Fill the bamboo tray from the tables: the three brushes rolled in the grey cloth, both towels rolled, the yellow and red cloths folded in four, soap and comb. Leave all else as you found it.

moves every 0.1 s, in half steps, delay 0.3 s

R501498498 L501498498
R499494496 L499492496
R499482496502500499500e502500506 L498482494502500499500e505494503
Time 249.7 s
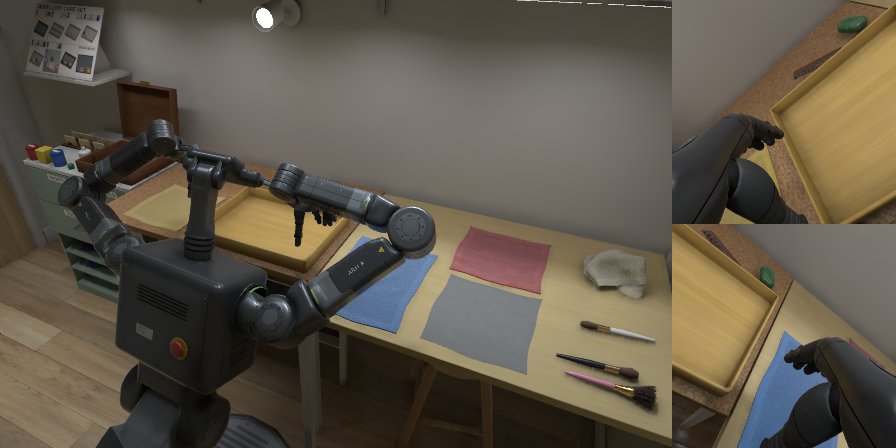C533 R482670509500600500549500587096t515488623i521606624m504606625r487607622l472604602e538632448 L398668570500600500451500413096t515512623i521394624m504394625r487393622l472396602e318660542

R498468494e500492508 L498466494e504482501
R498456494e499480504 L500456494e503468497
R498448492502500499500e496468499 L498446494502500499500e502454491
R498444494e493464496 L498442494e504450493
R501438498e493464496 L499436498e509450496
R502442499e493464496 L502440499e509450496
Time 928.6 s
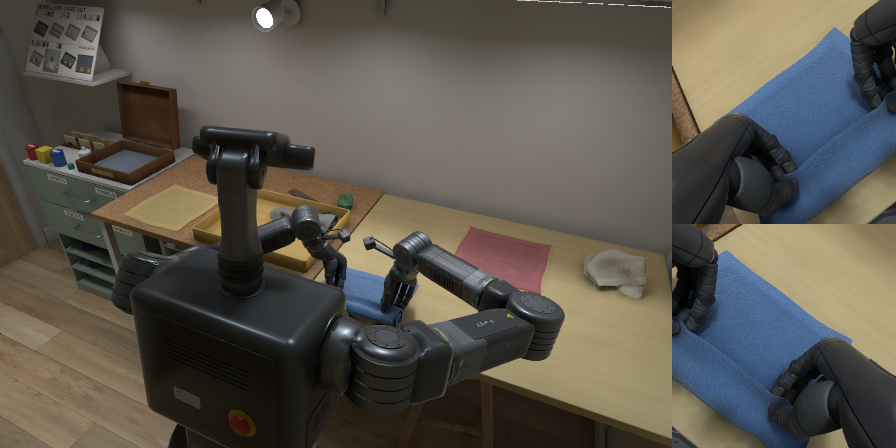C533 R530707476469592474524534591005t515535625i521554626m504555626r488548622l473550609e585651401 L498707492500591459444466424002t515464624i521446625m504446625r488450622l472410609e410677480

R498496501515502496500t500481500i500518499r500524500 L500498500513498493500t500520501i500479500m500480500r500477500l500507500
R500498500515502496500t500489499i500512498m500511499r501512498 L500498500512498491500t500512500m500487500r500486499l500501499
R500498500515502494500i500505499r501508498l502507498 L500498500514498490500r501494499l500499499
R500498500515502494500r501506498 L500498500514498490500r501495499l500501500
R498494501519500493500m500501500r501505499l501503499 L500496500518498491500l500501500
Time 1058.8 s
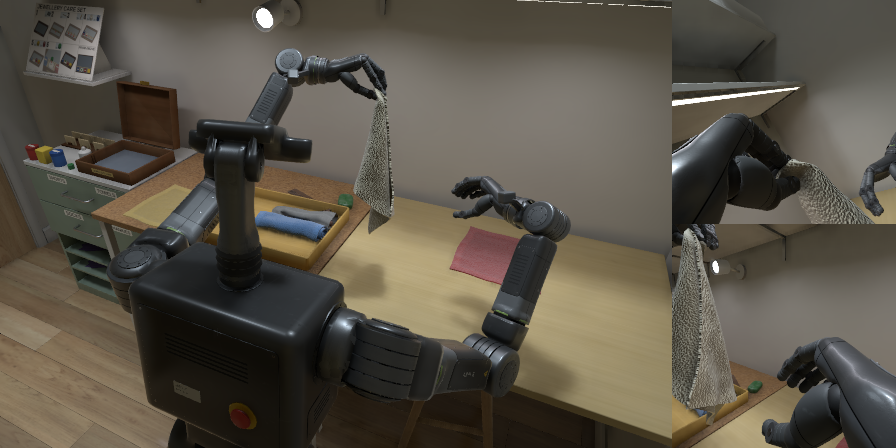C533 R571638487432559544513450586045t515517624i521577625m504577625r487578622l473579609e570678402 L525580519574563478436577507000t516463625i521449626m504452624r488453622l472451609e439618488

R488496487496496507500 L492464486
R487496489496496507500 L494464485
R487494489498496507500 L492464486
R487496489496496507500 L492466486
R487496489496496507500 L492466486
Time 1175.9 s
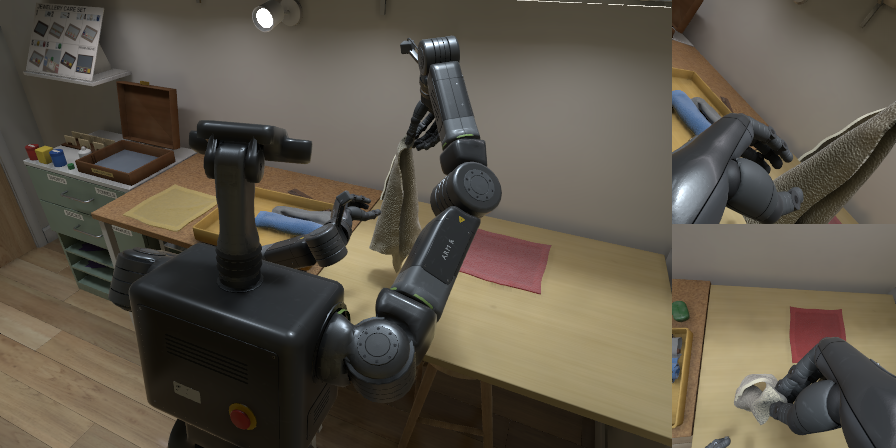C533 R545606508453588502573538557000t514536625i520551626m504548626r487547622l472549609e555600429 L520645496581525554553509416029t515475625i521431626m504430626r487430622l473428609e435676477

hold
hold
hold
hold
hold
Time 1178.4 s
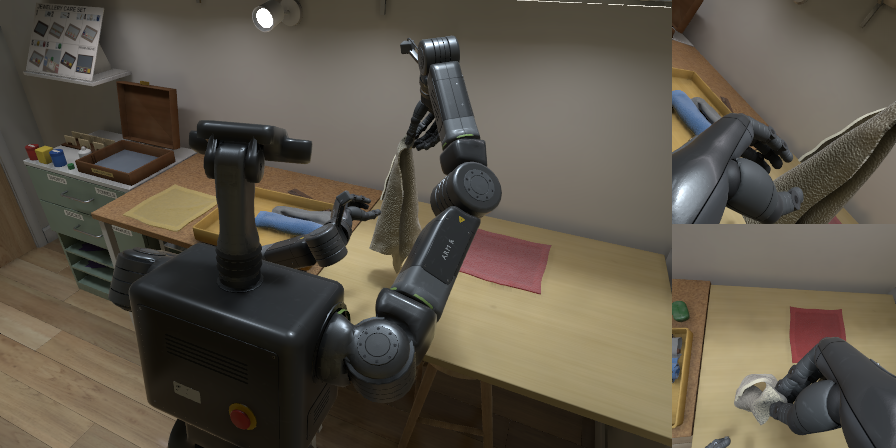C533 R545606508453588502573538557000t514536625i520551626m504548626r487547622l472549609e555600429 L520645496581525554553509416029t515475625i521431626m504430626r487430622l473428609e435676477

hold
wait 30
L494504510500502500500t500505500i500495500m500496500r500495500l500496500
L489510521500504500500t500510500i500490500m500490500r500490500l500491500
L485514529500504500500t500510500l500491500
L485512529500506500500i500494500l500494500
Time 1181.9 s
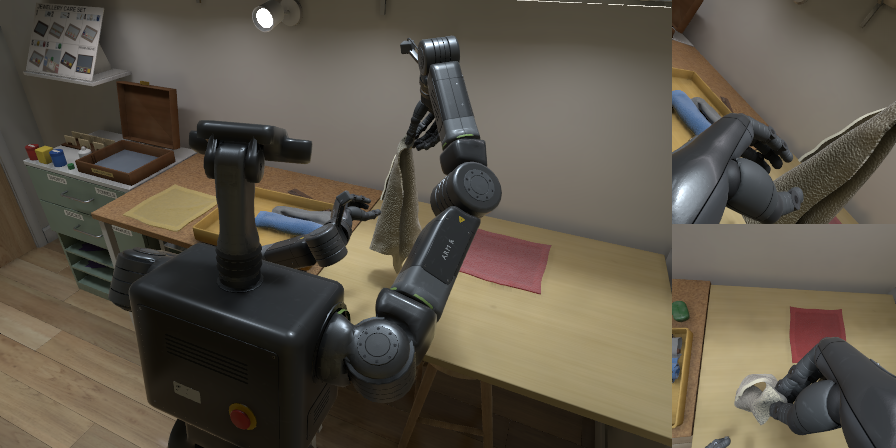C533 R545606508453588502573538557000t514536625i520551626m504548626r487547622l472549609e555600429 L520645496581525554553509416029t515475625i521431626m504430626r487430622l473428609e435676477

L484512527e458500507
L486512526500506500500l500499500e458498507
L486512526e460500504
L487514528500504500500e462504504
L487512528500504500500e464502503
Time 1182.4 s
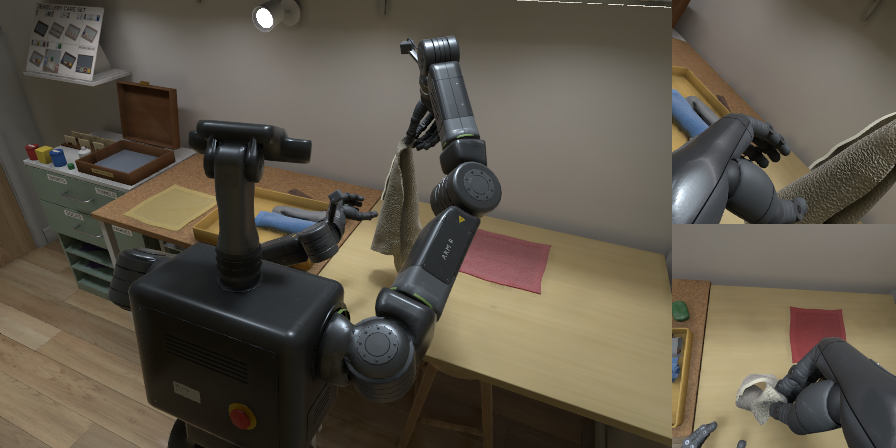C533 R545606508453588502573538557000t514536625i520551626m504548626r487547622l472549609e555600429 L518649503583525550550509414050t515485625i521421626m504421626r487421622l472419609e427677478

L487514528500506500500e464502503
L486514526500506500500e463500501
L486514526500504500500e468500502
L495508528e482498503
L507504527e497496503
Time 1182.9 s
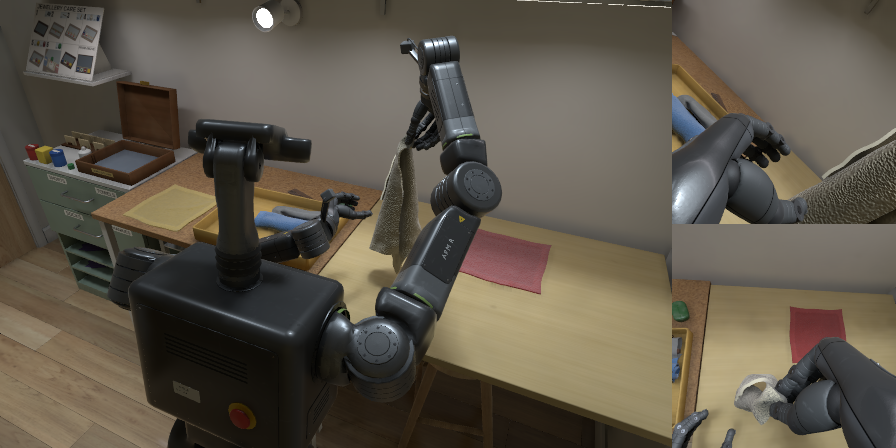C533 R545606508453588502573538557000t514536625i520551626m504548626r487547622l472549609e555600429 L515653510585525546546509411050t515486625i521421626m504420626r487421622l472418609e418677479

L513500528e505494503
L515500527e507494504
L513502528e507496504
L513500528e507494504
L513500526e507494504
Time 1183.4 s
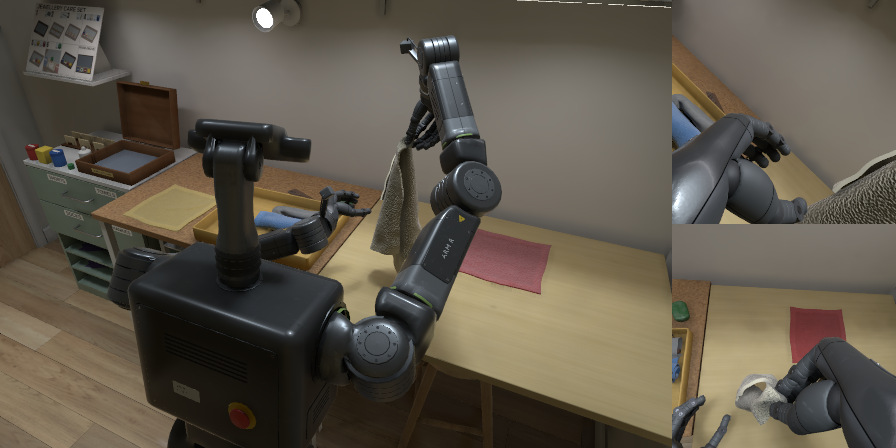C533 R545606508453588502573538557000t514536625i520551626m504548626r487547622l472549609e555600429 L516655518586525545544509411050t515486625i521421626m504420626r487421622l472418609e415676480

L513500526
L513502528
L513502526
L512500513
L512498499
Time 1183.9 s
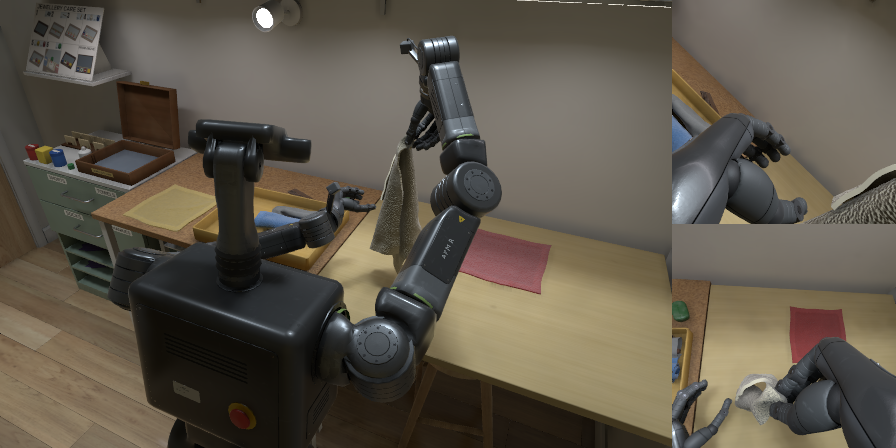C533 R545606508453588502573538557000t514536625i520551626m504548626r487547622l472549609e555600429 L519656524586525545544509411050t515486625i521421626m504420626r487421622l472418609e417675481

L514496492
L514498490
L514498490
L514498490
L514498490e513496501
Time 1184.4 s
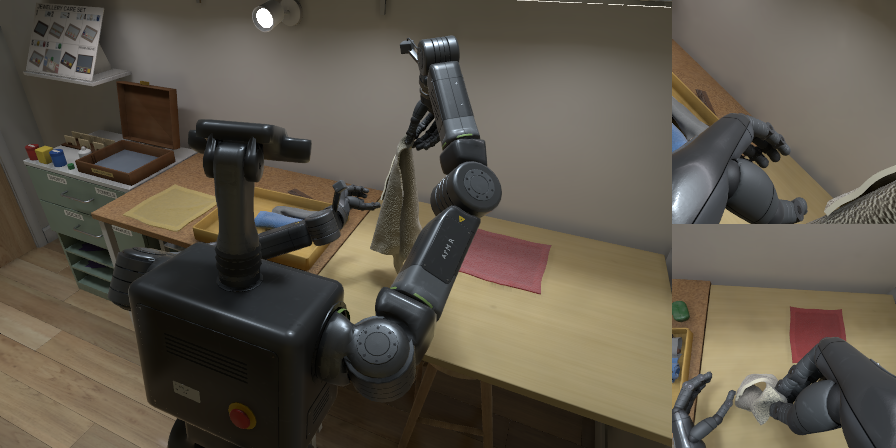C533 R545606508453588502573538557000t514536625i520551626m504548626r487547622l472549609e555600429 L523656526585525545545509411050t515486625i521421626m504420626r487421622l472418609e421675481

L514498492
L514496492
L514496490
L512496491
L512498491
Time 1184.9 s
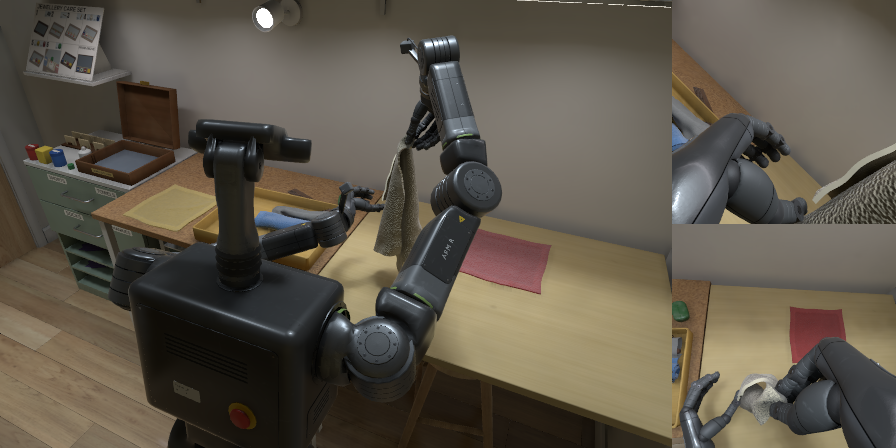C533 R545606508453588502573538557000t514536625i520551626m504548626r487547622l472549609e555600429 L527656524585525545545509411050t515486625i521421626m504420626r487421622l472418609e424675480

L514498492
L514498492
L514498492
L514498490
L514498490
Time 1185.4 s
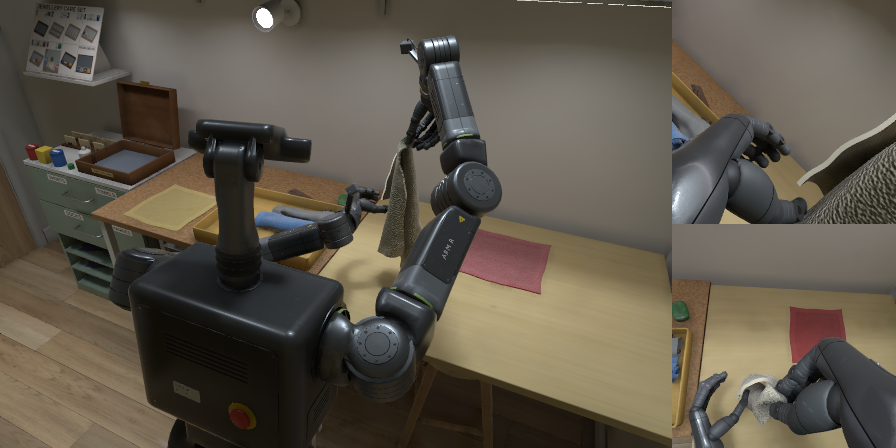C533 R545606508453588502573538557000t514536625i520551626m504548626r487547622l472549609e555600429 L531656523585526545545509411050t515486625i521421626m504420626r487421622l472418609e428675480

L512498491
L512498491e511494501
L512496491
L509496494
hold
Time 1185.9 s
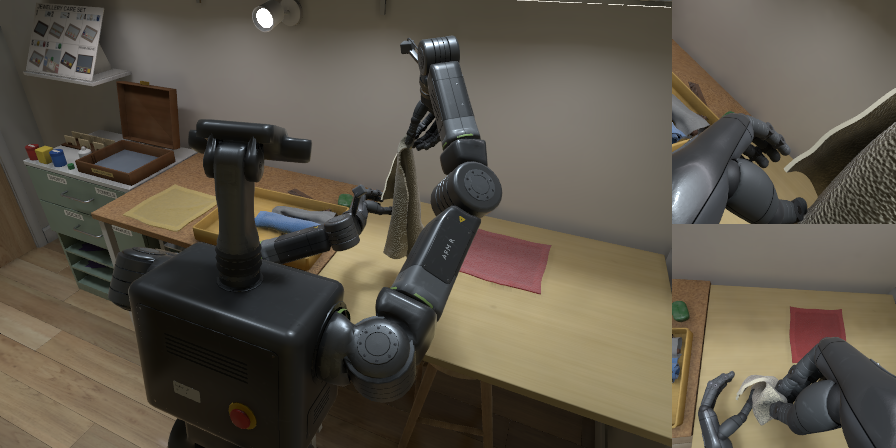C533 R545606508453588502573538557000t514536625i520551626m504548626r487547622l472549609e555600429 L534656521585525545545509411050t515486625i521421626m504420626r487421622l472418609e431675479

hold
hold
hold
hold
hold
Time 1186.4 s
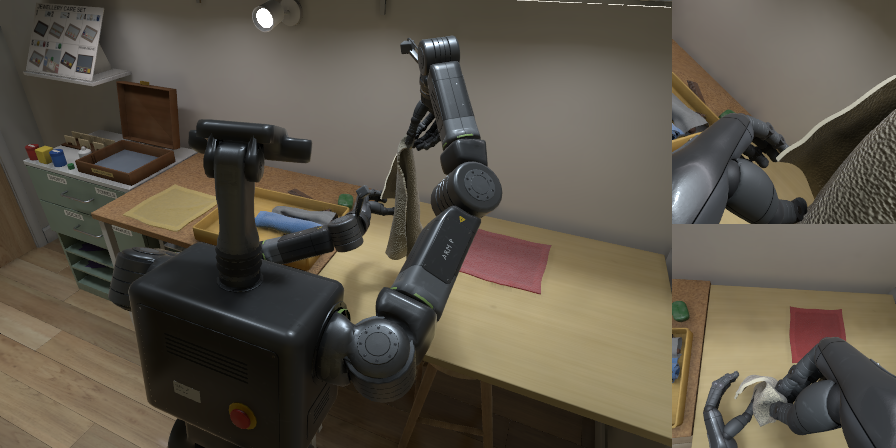C533 R545606508453588502573538557000t514536625i520551626m504548626r487547622l472549609e555600429 L536656520585525545545509411050t515486625i521421626m504420626r487421622l472418609e433674479

hold
hold
hold
hold
hold
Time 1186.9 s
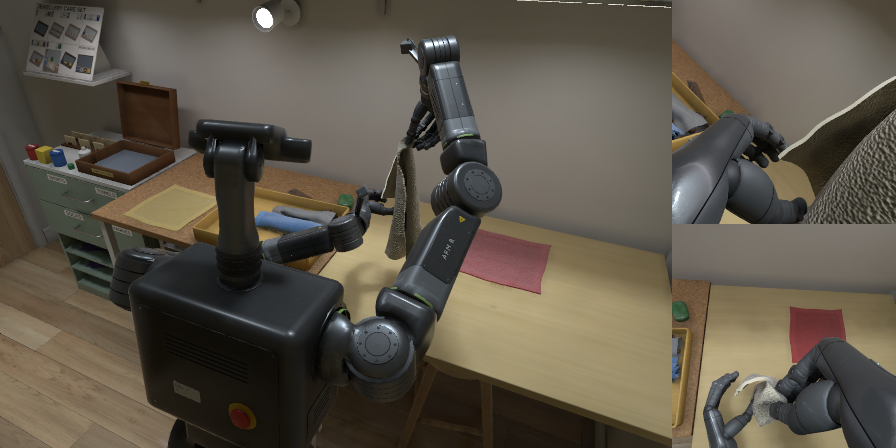C533 R545606508453588502573538557000t514536625i520551626m504548626r487547622l472549609e555600429 L536656520585525545545509411050t515486625i521421626m504420626r487421622l472418609e433674479

hold
hold
hold
hold
hold
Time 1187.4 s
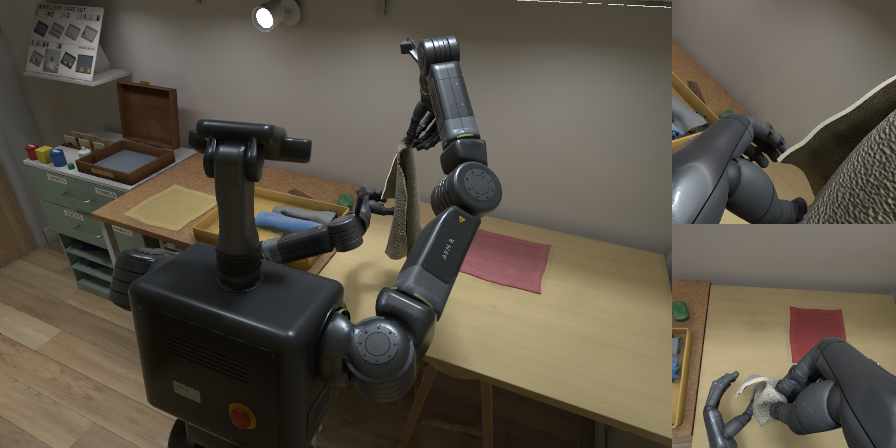C533 R545606508453588502573538557000t514536625i520551626m504548626r487547622l472549609e555600429 L536656520585525545545509411050t515486625i521421626m504420626r487421622l472418609e433674479

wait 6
L498490499
L497484497
L495478497
L497478497
L495476497
L497478495
L497478495
L497480497
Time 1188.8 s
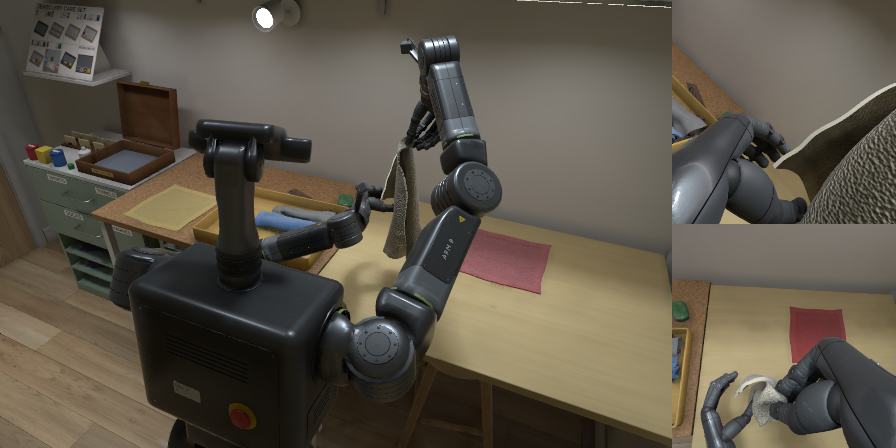C533 R545606508453588502573538557000t514536625i520551626m504548626r487547622l472549609e555600429 L535652520585525545545509411050t515486625i521421626m504420626r487421622l472418609e433673479

L497478497
L495480497e500488506
L497484497
hold
hold
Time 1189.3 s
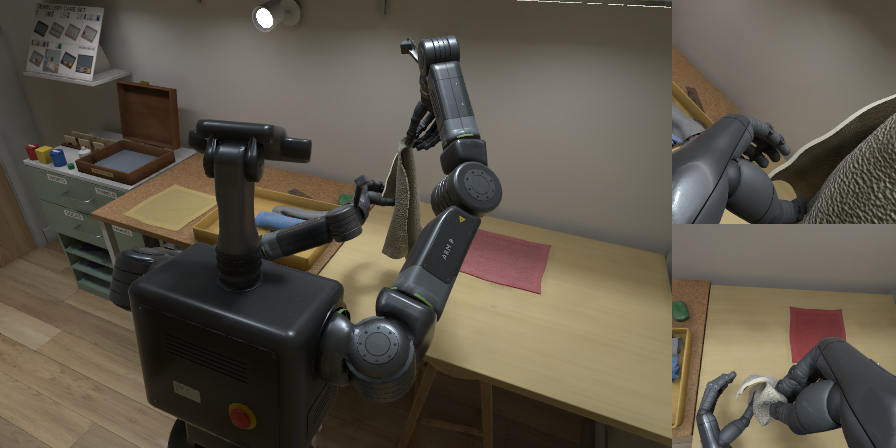C533 R545606508453588502573538557000t514536625i520551626m504548626r487547622l472549609e555600429 L535648519585526545544509411050t515486625i521421626m504420626r487421622l472418609e434671480

hold
hold
hold
hold
hold
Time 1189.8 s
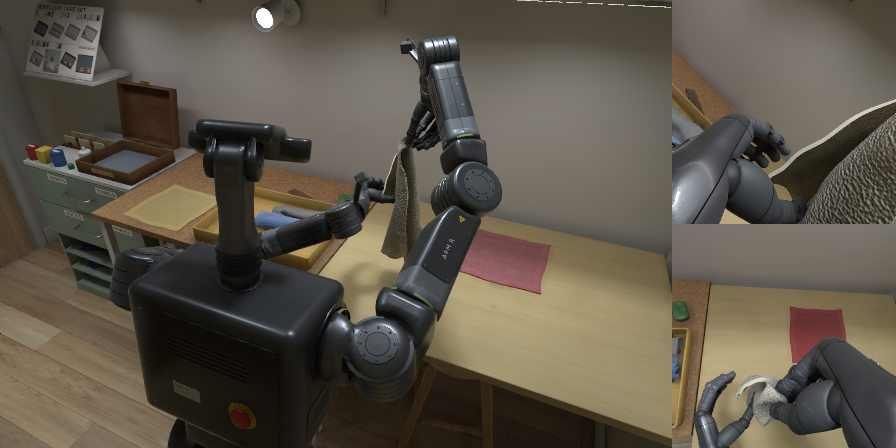C533 R545606508453588502573538557000t514536625i520551626m504548626r487547622l472549609e555600429 L534647519585525545545509411050t515486625i521421626m504420626r487421622l472418609e434670481

hold
hold
hold
hold
hold
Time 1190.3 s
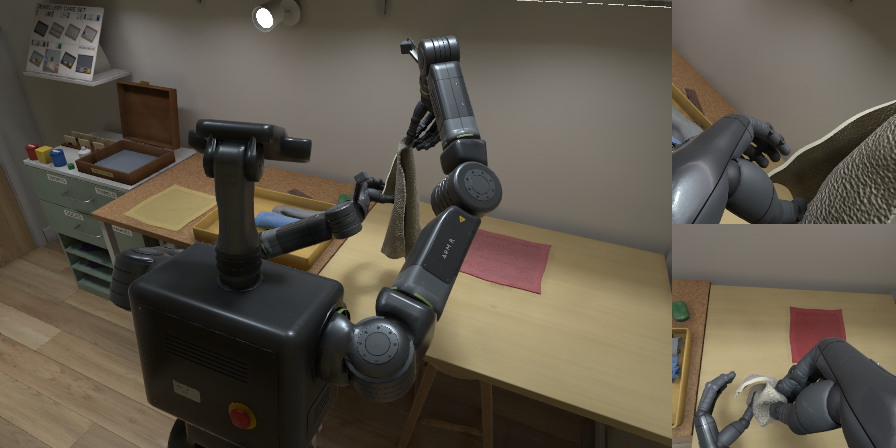C533 R545606508453588502573538557000t514536625i520551626m504548626r487547622l472549609e555600429 L534647519585525545545509411050t515486625i521421626m504420626r487421622l472418609e434670481

hold
hold
hold
hold
hold
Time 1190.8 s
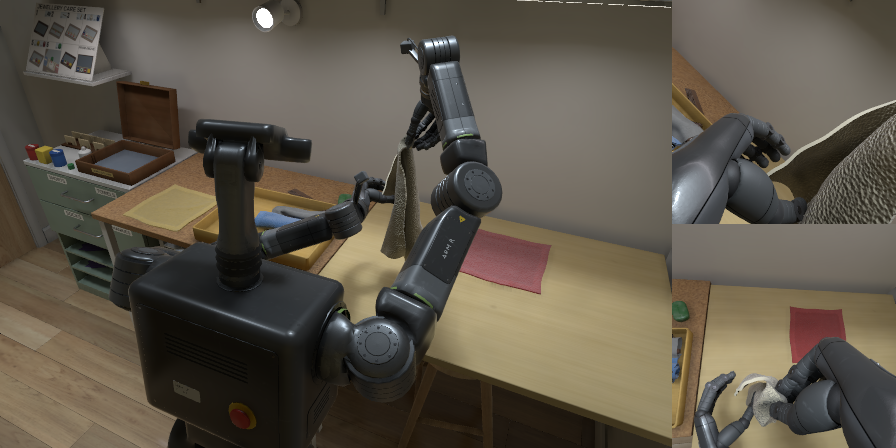C533 R545606508453588502573538557000t514536625i520551626m504548626r487547622l472549609e555600429 L534647519585525545545509411050t515486625i521421626m504420626r487421622l472418609e434670481

hold
hold
hold
hold
hold
hold
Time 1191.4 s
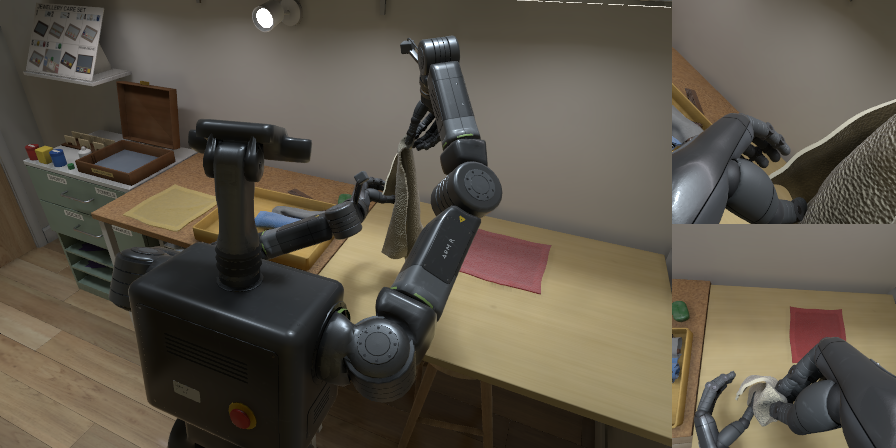C533 R545606508453588502573538557000t514536625i520551626m504548626r487547622l472549609e555600429 L534647519585525545545509411050t515486625i521421626m504420626r487421622l472418609e434670481

hold
hold
hold
hold
hold
hold
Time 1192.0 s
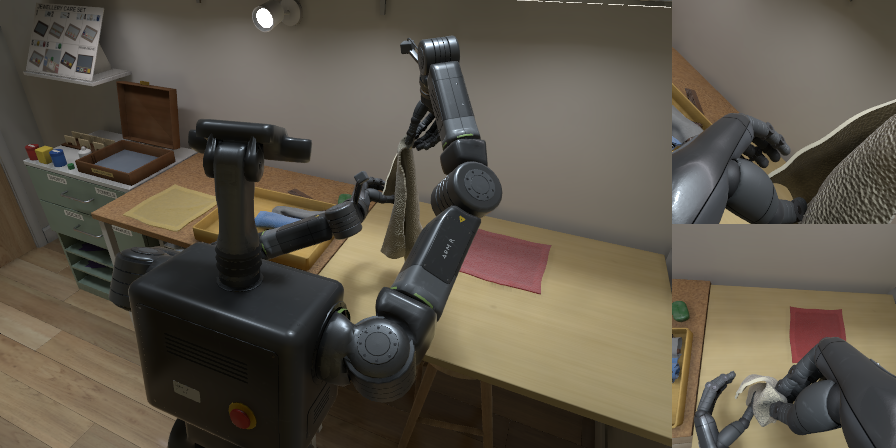C533 R545606508453588502573538557000t514536625i520551626m504548626r487547622l472549609e555600429 L534647519585525545545509411050t515486625i521421626m504420626r487421622l472418609e434670481

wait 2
Lt500495500i500505500m500505500r500505500l500505500
L498498499
Lt500495500i500506500m500506500r500505500
Lt500495500i500506500m500506500r500506500l500505500
Lt500496500i500506500m500506500r500506500l500505500
Lt500496500i500506500m500506500r500506500l500505500
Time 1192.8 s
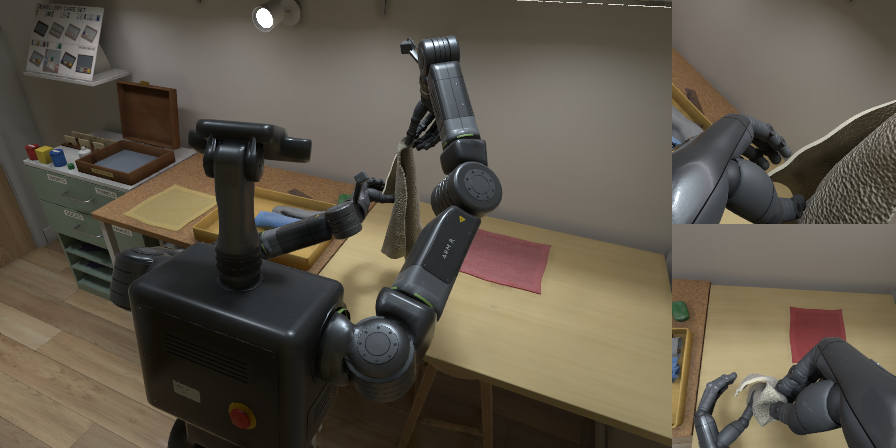C533 R545606508453588502573538557000t514536625i520551626m504548626r487547622l472549609e555600429 L534647519585525545545509411042t515482625i521425626m504425626r487425622l472423609e434670481

Lt500496500i500506500m500506500r500506500l500505500
Lt500495500i500506500m500506500r500506500l500505500
Lt500495500i500506500m500506500r500506500l500505500
Lt500495500i500506500m500506500r500506500l500505500
Lt500495500i500506500m500506500r500506500l500505500
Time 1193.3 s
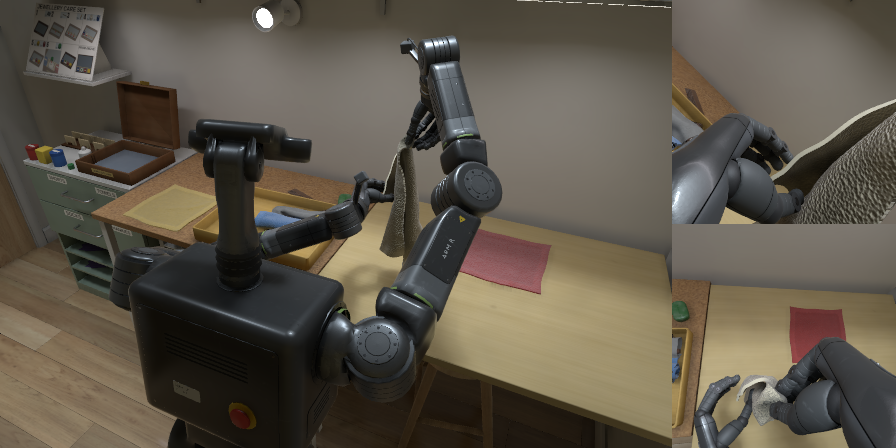C533 R545606508453588502573538557000t514536625i520551626m504548626r487547622l472549609e555600429 L534647519585525545545509411027t515476625i521434626m504434626r487433622l472430609e434670481

Lt500495500i500506500m500506500r500506500l500506500
Lt500494500i500507500m500506500r500506500l500506500
Lt500494500i500507500m500506500r500506500l500506500
Lt500494499i500507499m500506499r500506500l501506500
Lt500494499i500508498m500506499r500506499l501506500
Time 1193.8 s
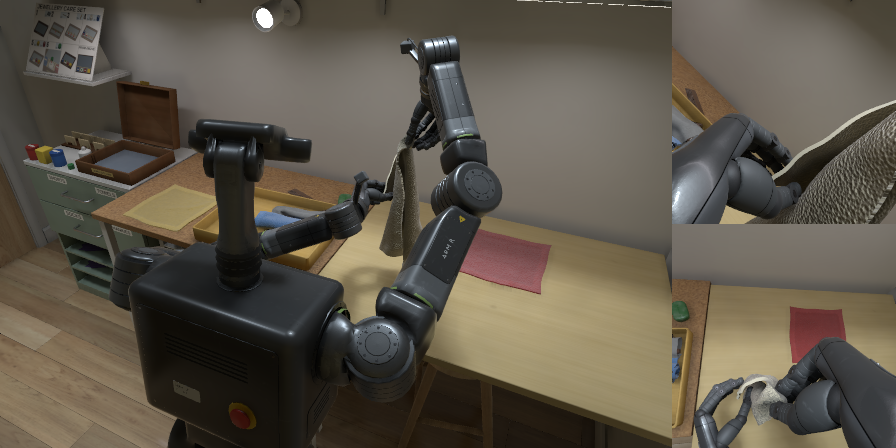C533 R545606508453588502573538557000t514536625i520551626m504548626r487547622l472549609e555600429 L534647519585525545545509411011t515469625i521443626m504443626r487443622l472438609e434670481

Lt500494499m500506499r500506499l500506500
Lt500497500i500503499m500504500l500506500
Lt500491497i499506498m500503498l500505500
Lt501483494i499509496m500505497
Lt502478492i498512495m500506496
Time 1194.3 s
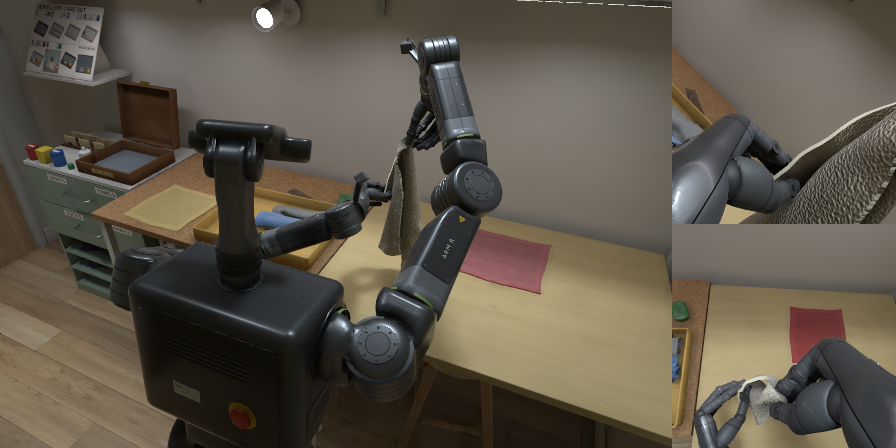C533 R545606508453588502573538557000t514536625i520551626m504548626r487547622l472549609e555600429 L534647519585525545545509411001t515466625i522450626m504449626r487452621l472448610e434670481

hold
Lt501480493m501505498
L498498499
hold
hold
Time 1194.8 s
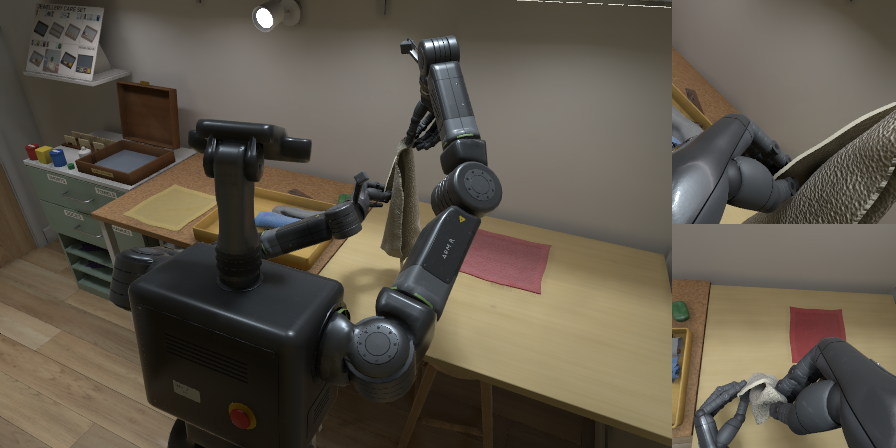C533 R545606508453588502573538557000t514536625i520551626m504548626r487547622l472549609e555600429 L534647519585525545545509411000t515463625i520450625m503451625r487453621l472451610e434670481

L496498499
hold
hold
hold
L498498501
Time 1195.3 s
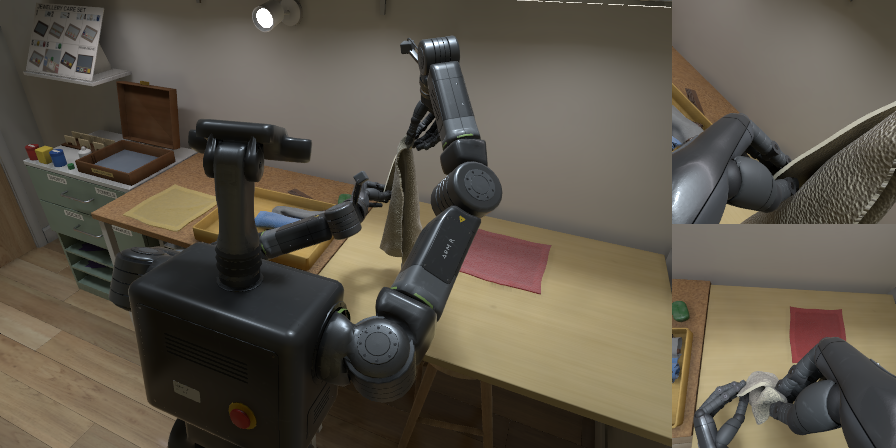C533 R545606508453588502573538557000t514536625i520551626m504548626r487547622l472549609e555600429 L534647519585525545545509411000t515463625i520450625m504451625r487453621l472451610e434670481

hold
hold
hold
hold
hold
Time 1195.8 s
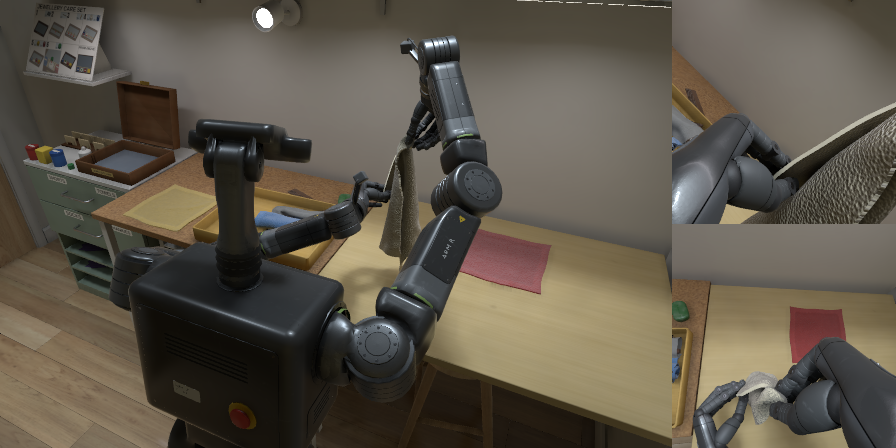C533 R545606508453588502573538557000t514536625i520551626m504548626r487547622l472549609e555600429 L534647519585525545545509411000t515463625i520450625m504451625r487453621l472451610e434670481

L499496496
hold
hold
hold
hold
hold
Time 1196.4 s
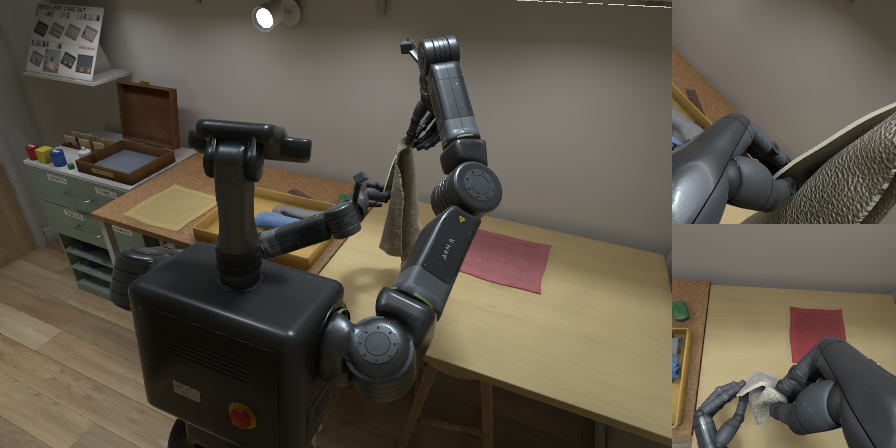C533 R545606508453588502573538557000t514536625i520551626m504548626r487547622l472549609e555600429 L534647519585526545545509411000t515463625i520450625m504451625r487453621l472451610e434670481

hold
hold
hold
hold
hold
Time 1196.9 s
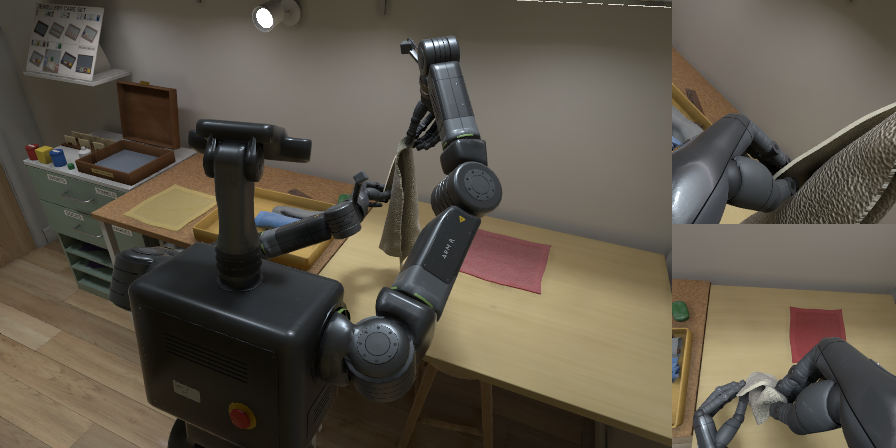C533 R545606508453588502573538557000t514536625i520551626m504548626r487547622l472549609e555600429 L534647519585525545545509411000t515463625i520450625m504451625r487453621l472451610e434670481

hold
hold
hold
hold
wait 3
R500498500503496497500 L489490505500508506500
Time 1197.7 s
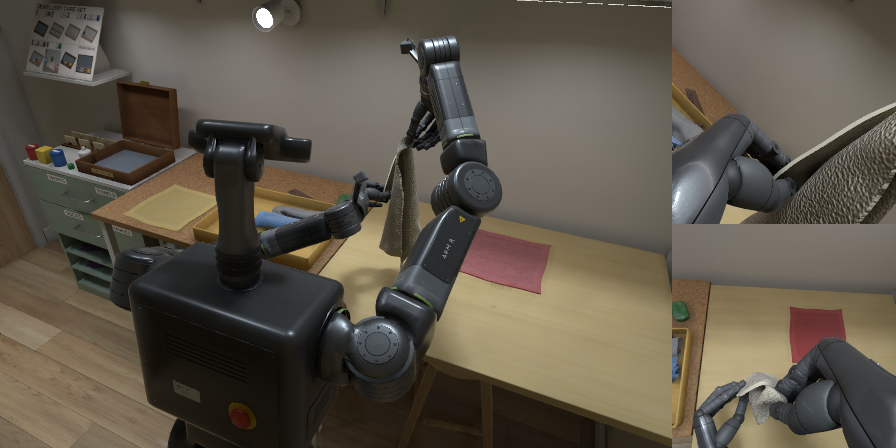C533 R545606508453588502573538557000t514536625i520551626m504548626r487547622l472549609e555600429 L534647519585525545545509411000t515463625i520450625m504451625r487453621l472451610e434670481

R502498499506492492500 L482482511500514515500
R504498501508490490500e512498491 L475474517499516519500
R502498501508490490500 L479476516499516519500
R504498501508490492500 L479476516499516519500
R504500501508490492500 L481476515499516521500e466458521
R506500500508490492500 L479476516499516521500
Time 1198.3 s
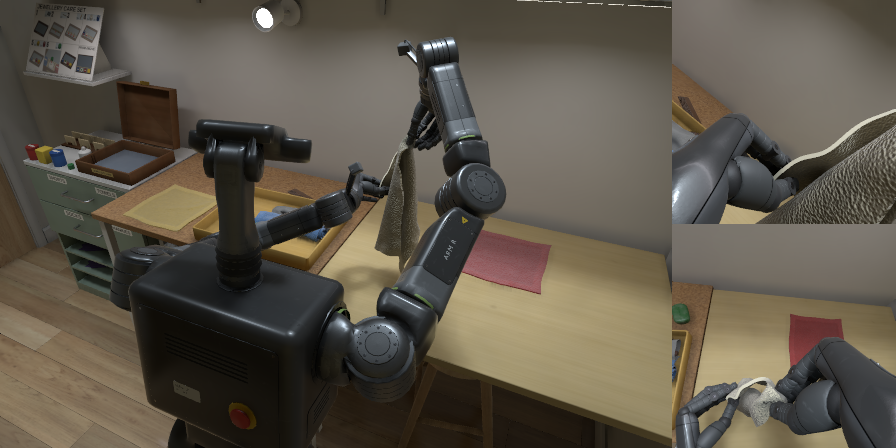C533 R546606509457590503572532562000t514536625i520551626m504548626r487547622l472549609e557600428 L531644521586534538536512407000t515463625i520450625m504451625r487453621l472451610e429667484

R504498501508490490500 L480476518499516521500
R504500501506490490500 L479478516497518519500
R502500501506490490500 L479476516497516519500
R504500501508490490500 L481478515499516519500
R504498501508488490500 L483476515499516521500
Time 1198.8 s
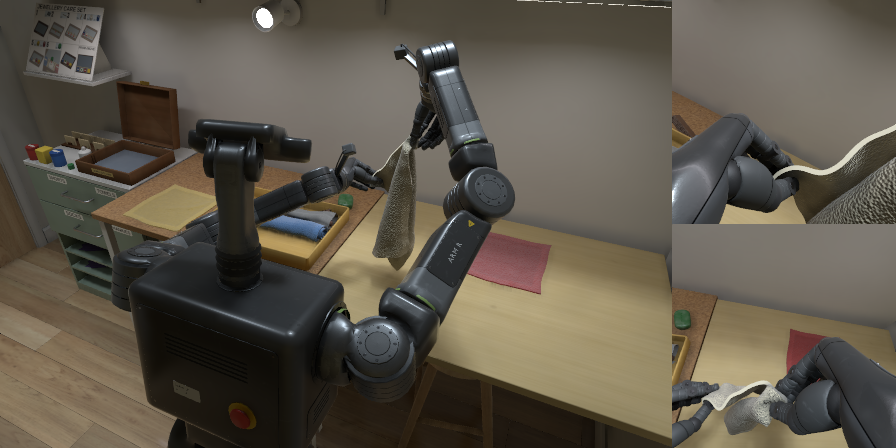C533 R548607510465594506568521570000t514536625i520551626m504548626r487547622l472549609e561601426 L526639526583550524518516403000t515463625i520450626m504451625r487453621l472451610e421656489

R507500502510490491500 L483474515503516520500
R505502505512490491500 L485470514505514519500
R507504504512490491500 L489472513507512519500
R507502504512490491500 L488470511507512519500
R508504506512490491500 L488470511507512519500
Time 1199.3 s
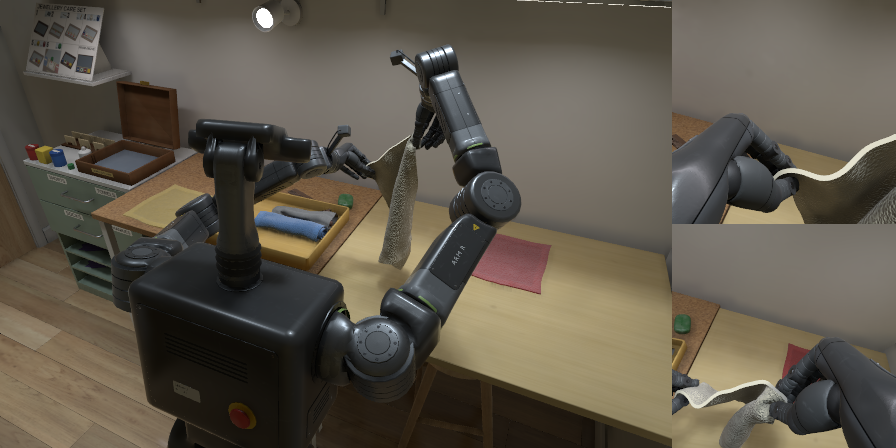C533 R550608511472596510563510577000t514536625i520551626m504548626r487547622l472549609e564604424 L522634530576564514502519402000t515463625i520450626m504451625r487453621l472451610e417647492

R507504504512490491500 L488470511507512519500
R505504505512490491500 L490470511507512519500
R507502504512490491500 L488470511507512519500e501458504
R508504506512490491500 L488470511507512519500
R508504506512490491500 L488470511507512519500
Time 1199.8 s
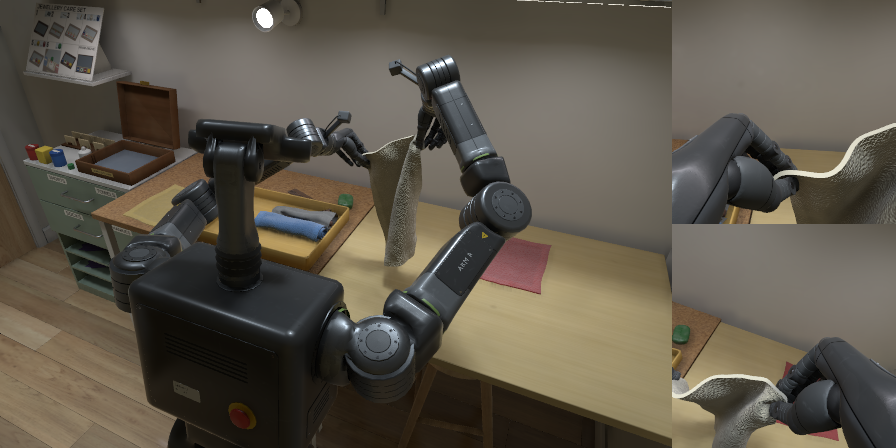C533 R552609513479596517556497583000t514536625i520551626m504548626r487547622l472549609e568607422 L519628533566574511489524404000t515463625i520450626m504451625r487453621l472451610e416638493

R508504506512490491500 L490470511507512519500
R507504504512490491500 L490472511507512519500
R507508502512490491500 L494476508509510518500
R507510502512490491500 L495480503513510517500
R505510503511490493500 L498484501513510517500
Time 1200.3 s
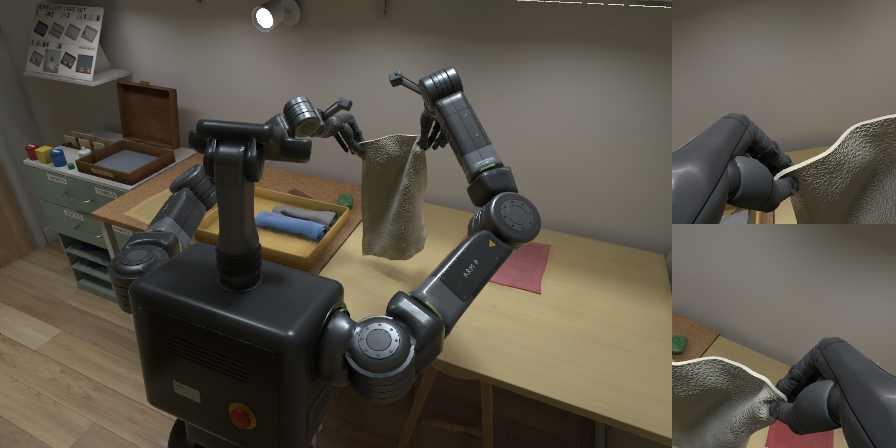C533 R554611516486596525548484586000t514537625i520551626m504548626r487547622l472549609e572611419 L516621536554584510475527407000t515463625i520450626m504451625r487453621l472451610e417629494

R505510503511492493500 L499484502512512515500
R505510503511492493500 L499484502512512515500
R505512503511490493500 L499484502512512515500
R507510502511490493500 L498484501512510515500
R505508503511490493500 L498486501512510513500
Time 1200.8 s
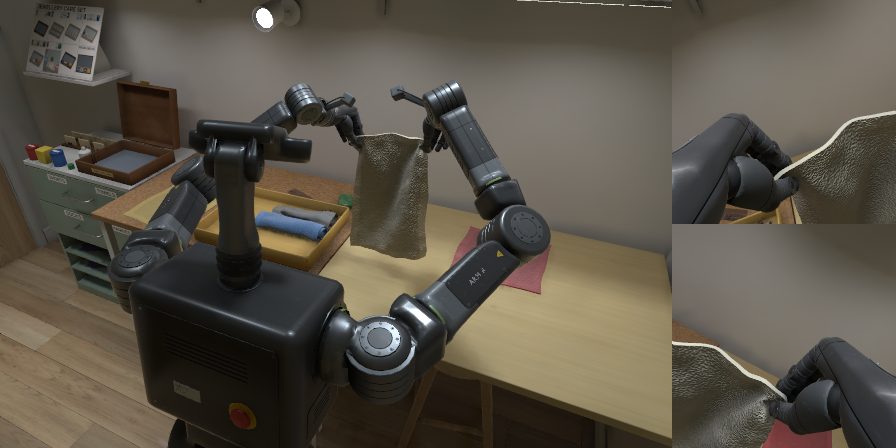C533 R556614517490594533540473588000t514537625i520551626m504548626r487547622l472549609e576616417 L515618538543589514462532413000t515463625i520450626m504451625r487453621l472451610e419624493

R504506501 L498490501508508508500
R500500500504498499500 L498494499503504503500
R498498499 L498496499
hold
hold
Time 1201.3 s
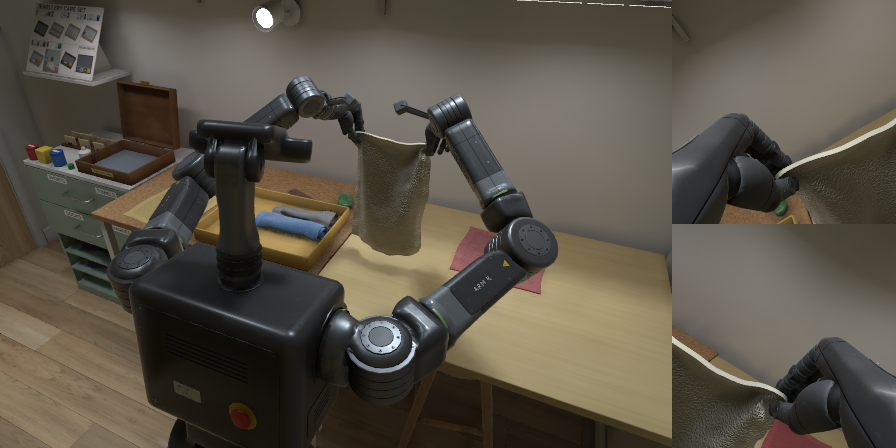C533 R558616518492592539533466588000t514537625i520551626m504548626r487547622l472549609e579620414 L515616539535592518453534419000t515463625i520450626m504451625r487453621l472451610e420621493

hold
hold
hold
hold
hold
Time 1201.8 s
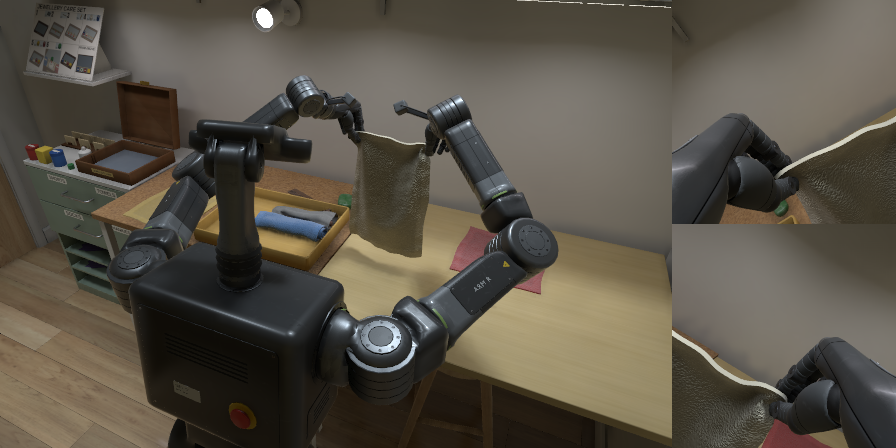C533 R558616518492592539533466588000t514537625i520551626m504548626r487547622l472549609e579620414 L515616539535592518453534419000t515463625i520450626m504451625r487453621l472451610e420621493

hold
hold
hold
hold
hold
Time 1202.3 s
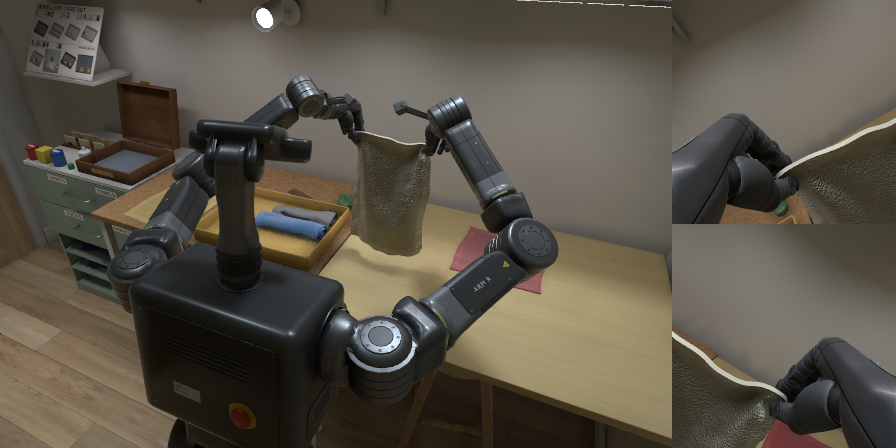C533 R558616518492592539533466588000t514537625i520551626m504548626r487547622l472549609e579620414 L515616539535592518453534419000t515463625i520450626m504451625r487453621l472451610e420621493

hold
hold
hold
hold
hold
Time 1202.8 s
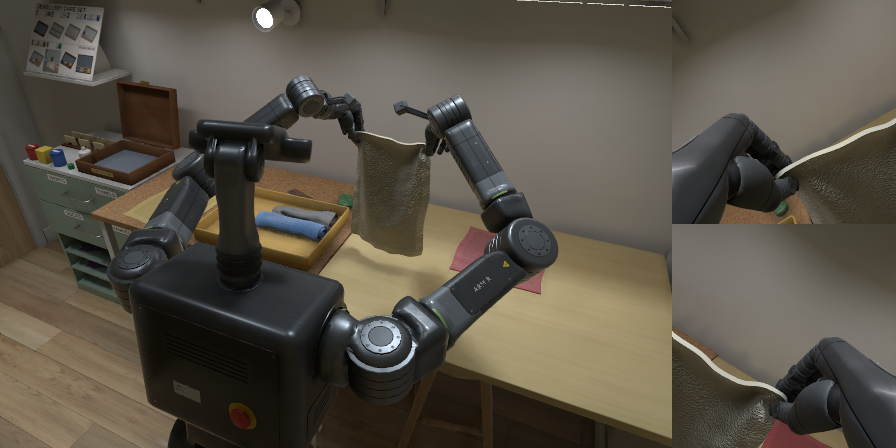C533 R558616518492592539533466588000t514537625i520551626m504548626r487547622l472549609e579620414 L515616539535592518453534419000t515463625i520450626m504451625r487453621l472451610e420621493

hold
hold
hold
hold
hold
